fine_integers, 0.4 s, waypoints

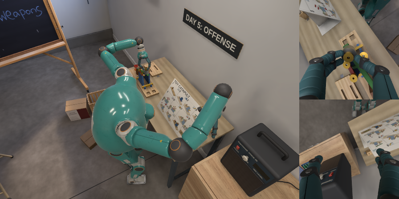R 453 -239 429, 0 0 -100, 0 100 0, 126, tips 0 -75 146, 12 74 147, -12 74 147. L 177 499 223, 17 -40 -90, -94 20 -27, 25, tips 0 22 145, 12 -21 146, -12 -21 146. Base. Camera 105 -731 1204, 6 66 -75, 100 -9 -1
45341,-23924,42930,9,-31381,-60,12610,0,-7491,14558,1151,7368,14672,-1152,7368,14672,17659,49907,22266,18060,-23441,6615,2531,0,2165,14550,1152,-2098,14638,-1152,-2054,14648,0,0,0

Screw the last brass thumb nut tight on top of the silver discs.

45325,-23925,42938,10,-31382,-60,12610,0,-7487,14560,1151,7360,14675,-1151,7360,14675,17581,49888,22188,14770,-26188,7060,2037,0,1996,14549,1152,-1929,14639,-1152,-1893,14648,-2,3,0
